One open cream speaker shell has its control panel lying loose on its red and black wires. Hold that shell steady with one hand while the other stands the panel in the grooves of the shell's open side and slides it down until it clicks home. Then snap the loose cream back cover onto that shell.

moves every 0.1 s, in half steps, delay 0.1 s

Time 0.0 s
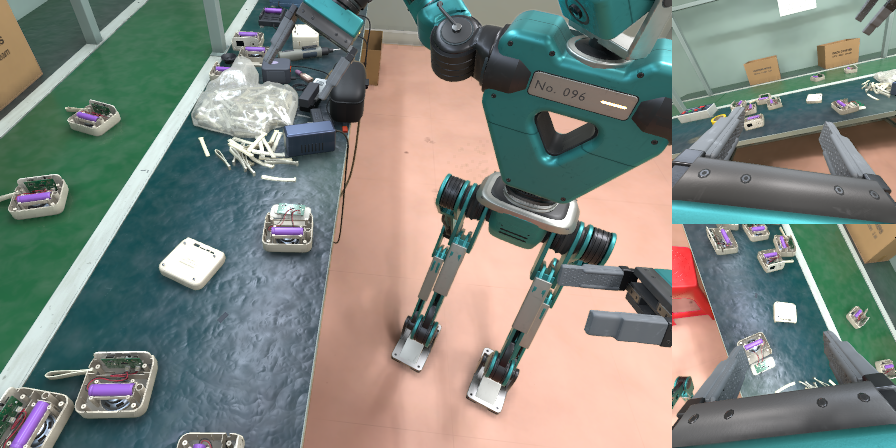C547 R485591416446573458416456532094e530561510 L575611325401507515517538591094e678651349

hold
Le517486491
Le544464475
Le556446466
Le556440464
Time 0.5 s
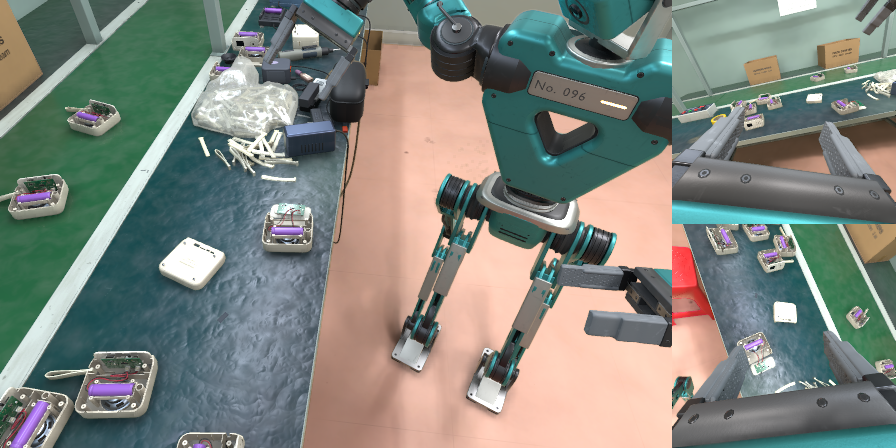C547 R485591416446573458416456532094e530561510 L575611325401507515517538591094e686644345

Le548438467
Le540438469
Le534440474
Le528442476
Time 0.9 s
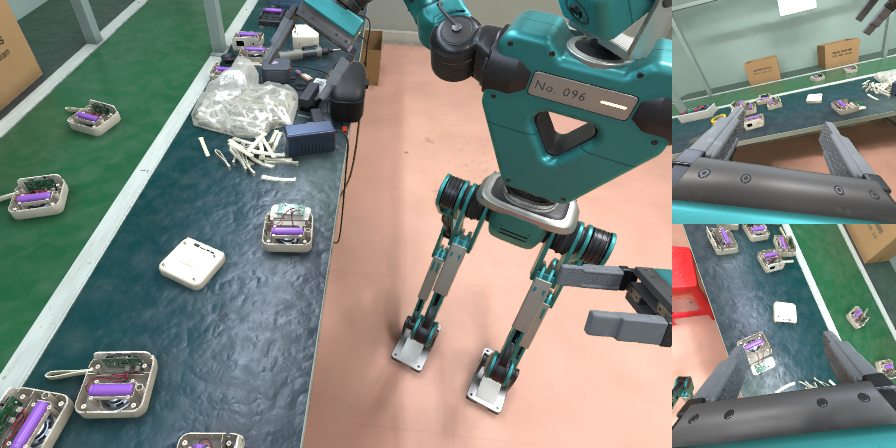C547 R485591416446573458416456532094e530561510 L575611325401507515517538591094e695631338

Le523446478
Le517450481
Le513454485
Le511458487
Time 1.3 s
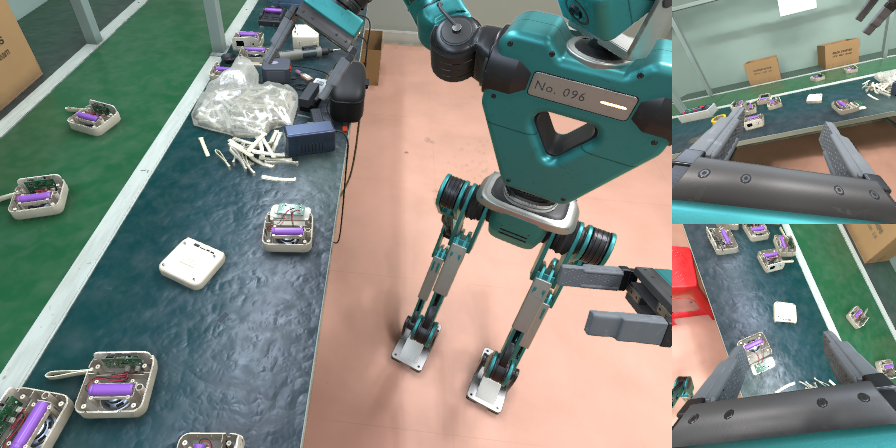C547 R485591416446573458416456532094e530561510 L575611325401507515517538591094e699619334

Le507462487
Le505464488
Le505466490
Le503470492
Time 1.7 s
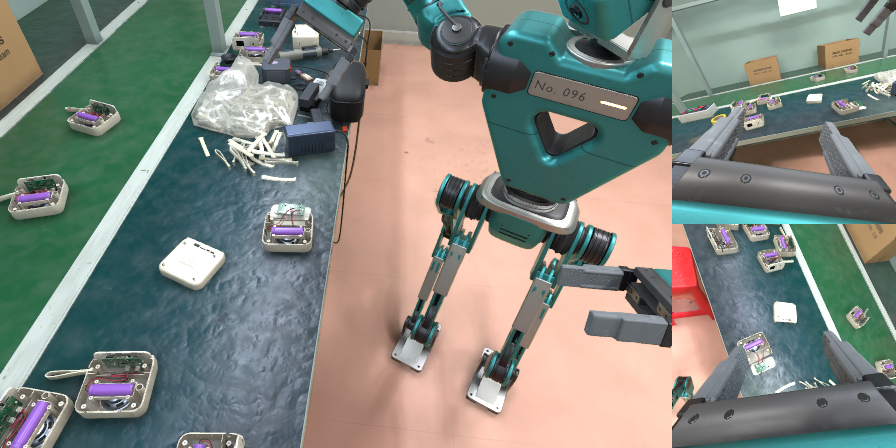C547 R485591416446573458416456532094e530561510 L575611325401507515517538591094e701611331

Le501472492
Le504474494
Le502476494
Le500476494
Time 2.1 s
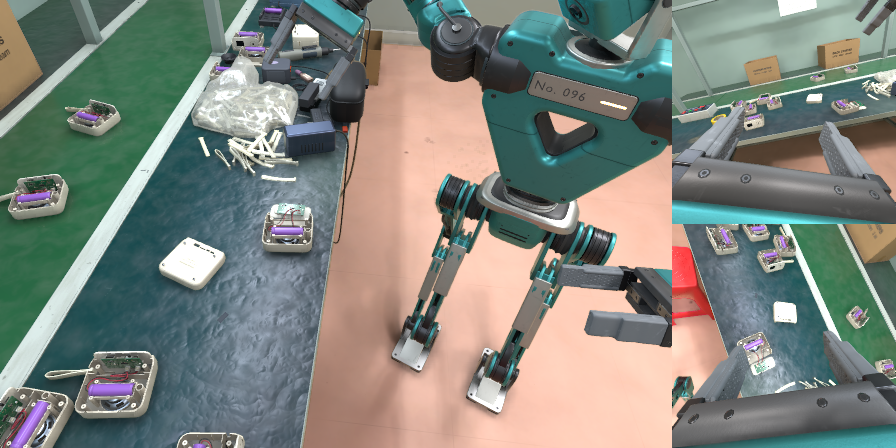C547 R485591416446573458416456532094e530561510 L575611325401507515517538591094e701606330

Le500476494
Le498476494
hold
R495500492498504498460 L486506507502500498460e489488489
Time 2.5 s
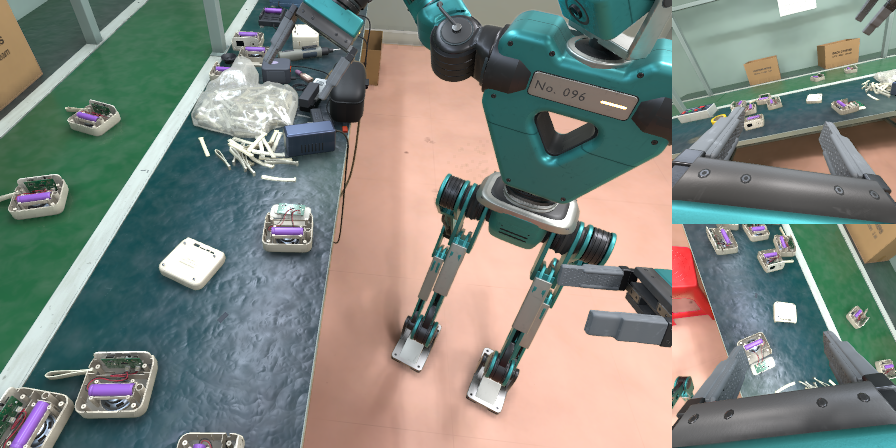C547 R485591416446573458416456532094e530561510 L575611325401507515517538591094e701601329

R489502481498512496460 L465516518504498498460e466494476
R480510469495522492460 L440524530506496496460e446506466
R474520464493528490460 L422534537508494493460
R472538470493530488460 L415538542509492491460
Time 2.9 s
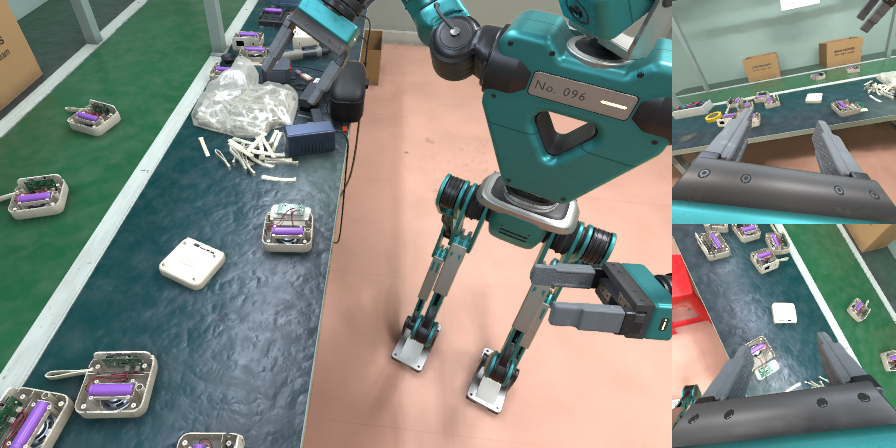C547 R481593410444575464419462545071e522554503 L563616331401509513515533593066e690602322

R475556484493530488460 L413540544509492491460
R478568501491530489461 L415538544510494493460
R483576517491532489500 L415538544510494493464
R488578529493532488500 L415540544509494491500
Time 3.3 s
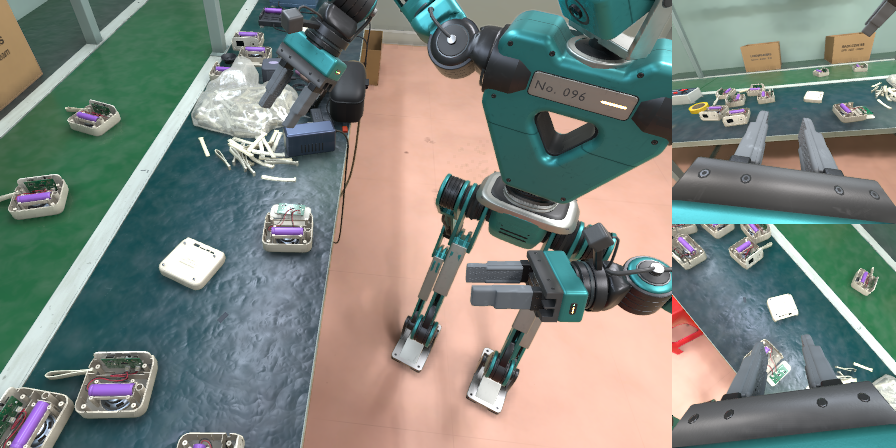C547 R476607410444578473430472565035e515553497 L543625340401514509512525596030e668607315

R492578535493530488500 L415540544509492491500
R495578540493530488500 L415540544510492493500
R497576544493532488500 L415540542510494493500
R499576544493532488500 L415542542509494491500
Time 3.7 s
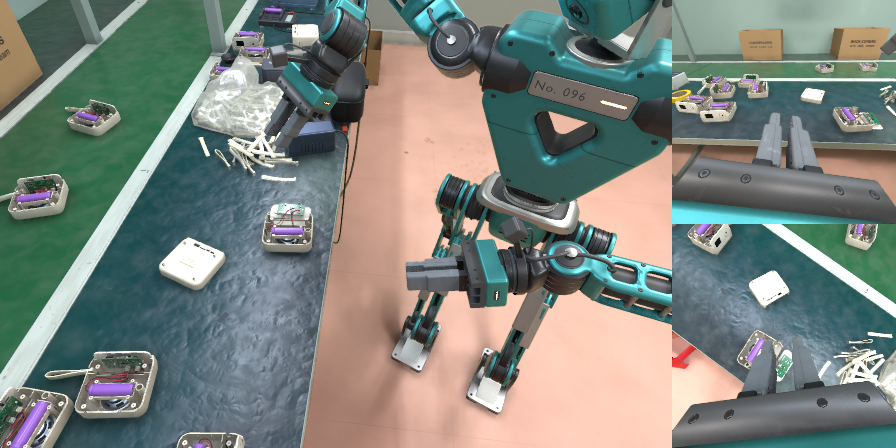C547 R475624418446582482445481581023e514555497 L524633349402519505509518598012e645613316

R501576544493532488500 L415542542509494491500
R501576544493530488500 L415544544510492493500e409534544
R503576544493530488500 L417544542510492493500e413536552
R503576542493532488500 L417544542510494493500e416528556
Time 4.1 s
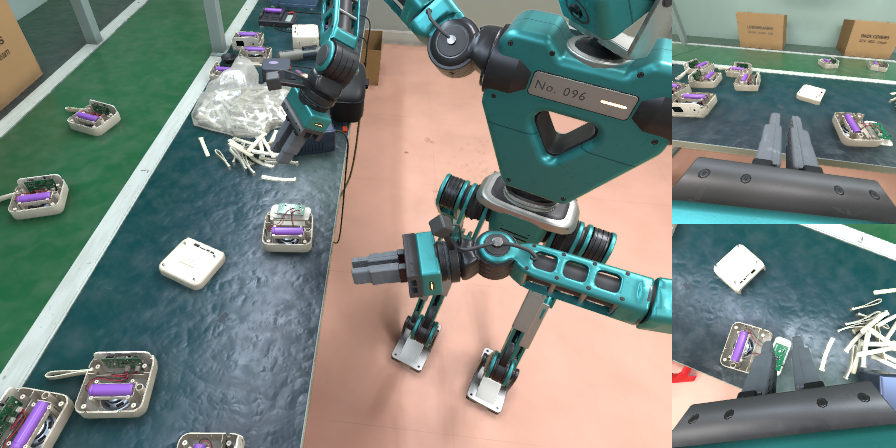C547 R475641428450586490464490593023e511558497 L505643359403525502504511599012e624619325

R503576542493532488500 L417546542509494491500e418522562
R503576538493530488500 L419548542509492491500e423520571
R500576534493532488500 L421550541510492493500
R500568524493528490500 L432550537510494493500
